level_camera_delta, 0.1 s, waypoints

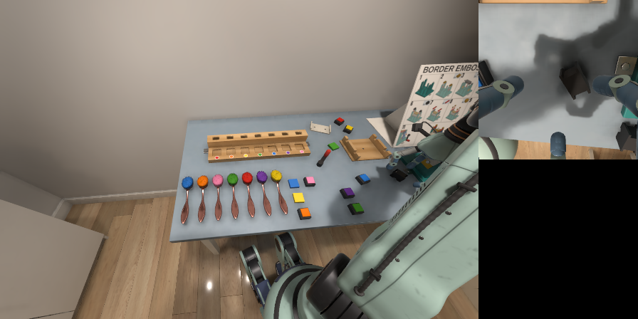R 560 450 289, -9 99 -6, 91 6 -41, 78, tips 0 -47 147, 41 23 147, -41 23 147. Base. Camera 507, 0 80 60, 100 0 0

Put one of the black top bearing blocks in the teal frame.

R500524501500500500501t500500500i500500500m500500500 B500500500
